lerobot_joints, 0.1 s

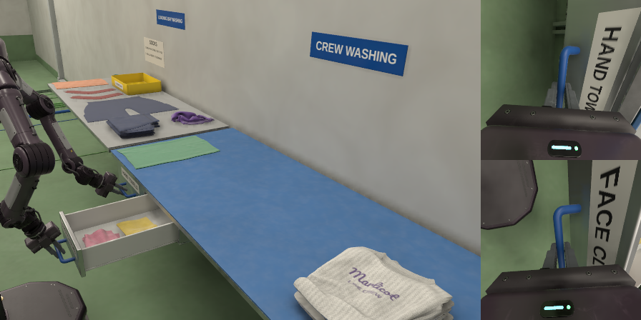R joints 15 50 -119 92 46 -40 -11, 161 -248 696, 45 0 -89, 89 -2 45, 14. L joints 40 10 -125 43 23 -40 20, 535 107 696, 81 -1 -59, 59 -2 81, 14. Torso joints 857. Base. Camera -20 -1670 1629, 53 75 -39, 82 -57 2
{"right_j1.pos": 14.5, "right_j2.pos": 50.3, "right_j3.pos": -118.7, "right_j4.pos": 91.6, "right_j5.pos": 46.0, "right_j6.pos": -39.8, "right_j7.pos": -11.0, "right_grip.pos": 13, "left_j1.pos": 39.9, "left_j2.pos": 10.1, "left_j3.pos": -125.0, "left_j4.pos": 43.0, "left_j5.pos": 23.1, "left_j6.pos": -40.2, "left_j7.pos": 19.9, "left_grip.pos": 13, "t1.pos": 857.4, "forward.pos": 0.0, "left.pos": 0.0, "turn_left.pos": 0.0}

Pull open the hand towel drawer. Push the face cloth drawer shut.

{"right_j1.pos": 14.9, "right_j2.pos": 50.5, "right_j3.pos": -118.3, "right_j4.pos": 91.6, "right_j5.pos": 45.4, "right_j6.pos": -39.6, "right_j7.pos": -10.7, "right_grip.pos": 9, "left_j1.pos": 40.1, "left_j2.pos": 10.5, "left_j3.pos": -125.4, "left_j4.pos": 44.3, "left_j5.pos": 23.9, "left_j6.pos": -41.3, "left_j7.pos": 19.0, "left_grip.pos": 9, "t1.pos": 857.8, "forward.pos": 0.2, "left.pos": 0.0, "turn_left.pos": 0.0}
